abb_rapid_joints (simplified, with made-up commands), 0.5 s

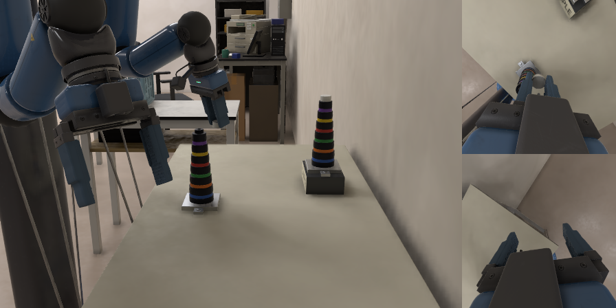R joints 30 -8 132 0 -100 0, 395 -398 278, 36 -21 -91, -50 -87 0, 94. L joints -24 -22 135 -17 -110 75, 300 184 220, 15 23 -96, 83 -55 0, 27. Torso joints 831. Base. Camera 689 -862 480, -31 90 -30, 95 32 -1
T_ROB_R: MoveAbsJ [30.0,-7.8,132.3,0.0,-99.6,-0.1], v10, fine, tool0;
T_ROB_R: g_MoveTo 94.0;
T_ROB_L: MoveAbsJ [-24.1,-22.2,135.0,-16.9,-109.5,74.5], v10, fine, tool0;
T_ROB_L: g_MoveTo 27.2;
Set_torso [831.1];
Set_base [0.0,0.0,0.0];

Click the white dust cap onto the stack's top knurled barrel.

T_ROB_R: MoveAbsJ [30.1,-7.7,132.2,0.0,-99.6,-0.2], v10, fine, tool0;
T_ROB_L: MoveAbsJ [-34.2,-29.0,139.1,-16.8,-108.5,81.6], v100, fine, tool0;
T_ROB_L: g_MoveTo 17.3;
Set_base [-0.1,0.2,0.0];
